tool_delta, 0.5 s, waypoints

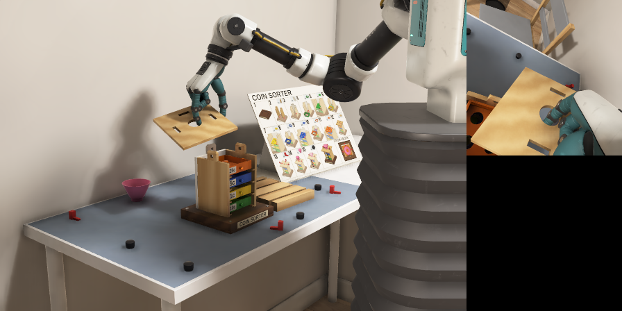R -60 259 1448, 16 98 14, -83 21 -52, 37, tips 16 12 125, 15 82 126, 7 45 63, -10 43 56, -22 42 51. Base. Camera 516, 0 24 97, 100 1 0

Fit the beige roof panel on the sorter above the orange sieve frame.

R539462532484526470484t501518498i502482498m500500500r500500500l501499501 B500500500
